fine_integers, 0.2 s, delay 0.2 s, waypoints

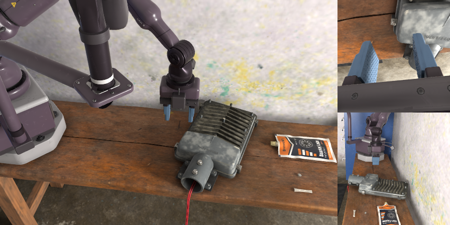R 336 -323 132, 0 -1 -100, 72 -69 1, 50. Camera -66 -794 695, 46 58 -67, 79 -61 0
33581,-32323,13248,28853,12260,8,5006

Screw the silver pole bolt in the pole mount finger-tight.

33772,-31933,13248,28820,12456,20,5005
